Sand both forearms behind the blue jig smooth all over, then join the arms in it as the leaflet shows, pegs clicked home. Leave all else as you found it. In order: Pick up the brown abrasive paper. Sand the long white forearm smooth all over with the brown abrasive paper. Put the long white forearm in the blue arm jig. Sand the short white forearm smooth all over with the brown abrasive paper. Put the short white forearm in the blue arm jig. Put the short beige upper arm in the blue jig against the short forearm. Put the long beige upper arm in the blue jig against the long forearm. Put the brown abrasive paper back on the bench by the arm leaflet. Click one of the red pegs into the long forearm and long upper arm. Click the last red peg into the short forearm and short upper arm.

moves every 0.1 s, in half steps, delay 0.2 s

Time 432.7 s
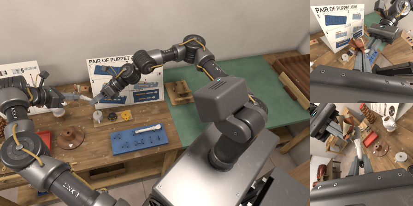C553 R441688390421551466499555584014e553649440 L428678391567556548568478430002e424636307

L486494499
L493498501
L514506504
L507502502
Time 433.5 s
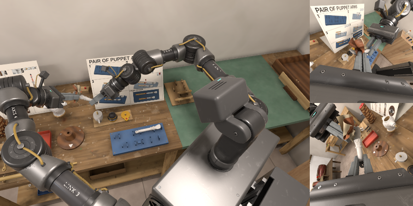C553 R441688390421552466500555584014e552648440 L429678391567556548568478430002e425636308

L486494499
L496498501
L514506504
L506502500
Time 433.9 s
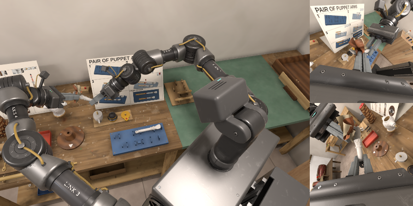C553 R441688390421552466499555584014e552648440 L429678391567556548568478430002e425636309

L486494499
L496500501
L517508504
L514506501
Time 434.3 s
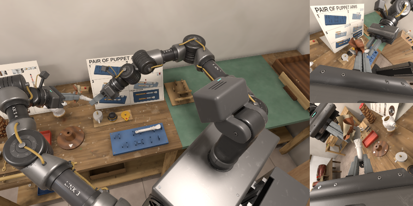C553 R441688390422552466500555584014e552648440 L429678391567556548568478430002e425636309

L499498498
L490496498
hold
hold
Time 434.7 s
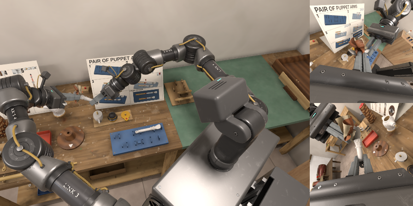C553 R441688390422552466499555584014e553648440 L430679390567556549568478430002e425638309

hold
L497498500
L496496493
L496492480e477504462
R504488499498498507500 L496476469511502504500e458514425
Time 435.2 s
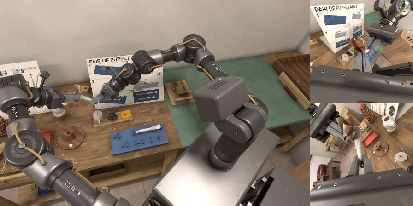C553 R441688390421551465499555584014e553649440 L430679391567556548568478430002e425638308

R505466493492494518500 L495452464530506511500e446520393
R507440486485490529500 L497428466550512518500e451516383
R510420484482486537500 L502412469564520524500
R514410483479484543500 L512406474570530529500
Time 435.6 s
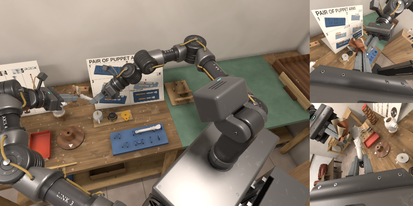C553 R442684389419544461492557582014e556651442 L429673385566553553568490427002e416640291

R515400484477482547500 L515400481573540532500
R517402486477482547500 L517402486570546534500
R517404486479484545500 L516406491563550533500
R517412486479484543500e505538496 L519418494553550530500
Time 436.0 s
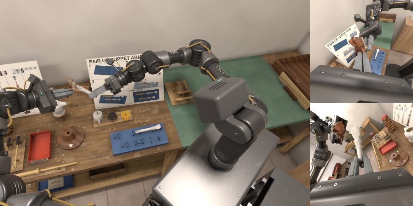C553 R444666385416515448467562571014e563660444 L431654380569539561547539421002e413637281

R515422487482486537500 L520432498543548528500
R512446492487490527500 L524454506528534520500
R506474498 L527476519515518511500
L524492521
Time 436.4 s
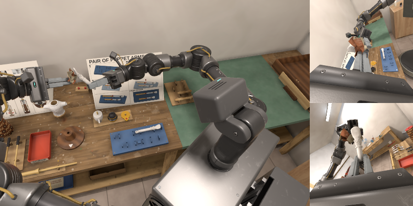C553 R447650383421486440444559559014e563666443 L434639379580536549511571430002e419622288

L513500515
R499500498 L505500506
hold
hold
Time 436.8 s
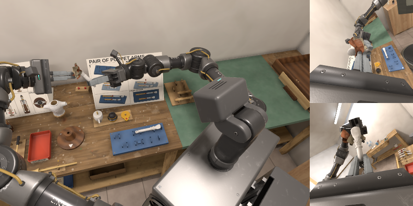C553 R448648383422482440442558557014e563666443 L438637383581536547506574433002e420621291

hold
hold
hold
L501500504
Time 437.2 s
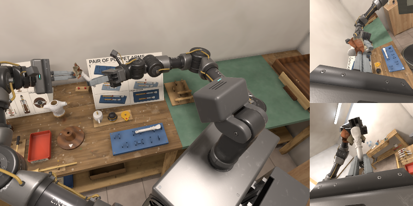C553 R448648382422482440442558557014e563666443 L438637383581536547506574433002e420621291

L504500507
L505500509502500499500
hold
hold
hold
